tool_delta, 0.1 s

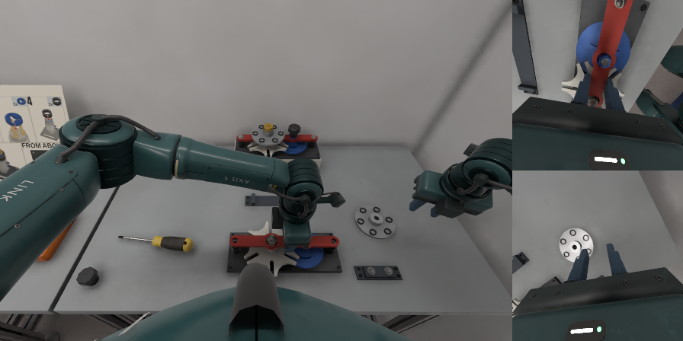R 388 445 311, 12 95 27, 92 -1 -39, 33. L 76 500 260, -1 100 1, 0 1 -100, 25. Base. Head 0 46. Camera 564, 0 72 70, 100 0 0

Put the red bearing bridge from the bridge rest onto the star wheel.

L500500502500500500475 B500500500 E500500
